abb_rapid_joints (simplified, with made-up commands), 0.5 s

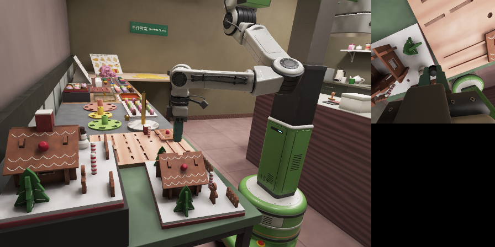R joints -92 62 105 113 -58 -88 -10, 636 155 95, 0 0 -100, -26 -97 0, 18. Torso joints 596. Base. Camera 927 888 404, -38 -87 -31, -92 38 7
MoveAbsJ [-92.5,62.0,105.3,113.4,-58.1,-88.3,-10.1], v10, fine, tool0;
g_MoveTo 17.6;
Set_torso [596.2];
Set_base [0.0,0.0,0.0];

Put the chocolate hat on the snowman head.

MoveAbsJ [-99.4,63.9,107.5,110.8,-59.1,-84.4,-2.0], v150, fine, tool0;
g_MoveTo 15.6;
